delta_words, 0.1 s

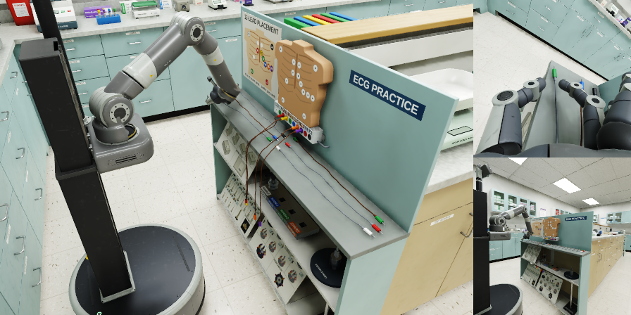R -130 763 1717, -30 45 84, 75 -42 50, 24, tips 0 -24 176, 30 124 157, 0 23 178, -30 125 157. Base. Camera 1580, -1 56 83, 100 2 0

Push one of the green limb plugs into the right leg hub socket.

R left 7 down 11 away 24 ccw 2 open 20t500489500m500509500 B500500500
